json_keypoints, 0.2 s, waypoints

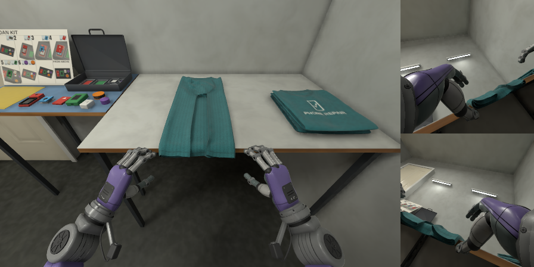R 494 -140 23, 84 45 -30, 30 6 95, 70, tips 15 4 125, 21 89 125, 4 89 125, -13 90 121. L 492 146 14, 80 -51 -33, -30 14 -94, 70, tips 15 -4 125, 21 -90 125, 4 -89 125, -12 -90 122. Base. Head 0 40. Camera 206 0 382, 77 0 -64, 0 -100 0
{"right": {"points": [393.0, -194.5, 58.9, 480.4, -142.9, -19.5, 507.5, -137.3, 66.1], "thumb": [14.8, 4.1, 124.5], "index": [20.9, 88.9, 125.4], "middle": [4.2, 89.1, 125.5], "ring": [-12.8, 90.0, 121.2]}, "left": {"points": [396.6, 206.9, 53.4, 478.6, 152.0, -28.5, 505.8, 139.9, 56.5], "thumb": [15.0, -4.4, 124.5], "index": [21.1, -89.5, 125.4], "middle": [4.2, -89.4, 125.1], "ring": [-12.0, -90.1, 121.9]}, "base": [0.0, 0.0, 0.000], "head": [-0.001, 0.698]}

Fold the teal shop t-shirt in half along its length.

{"right": {"points": [393.6, -188.4, 41.6, 484.9, -134.3, -30.2, 507.4, -131.7, 56.8], "thumb": [14.9, 3.9, 124.5], "index": [20.9, 89.1, 125.4], "middle": [4.2, 89.3, 125.5], "ring": [-12.8, 90.2, 121.2]}, "left": {"points": [394.8, 202.1, 38.8, 483.3, 146.1, -35.2, 506.4, 140.3, 51.6], "thumb": [15.1, -4.3, 124.3], "index": [20.9, -89.2, 125.9], "middle": [4.1, -89.3, 125.1], "ring": [-12.1, -89.9, 121.9]}, "base": [0.1, -0.2, 0.000]}
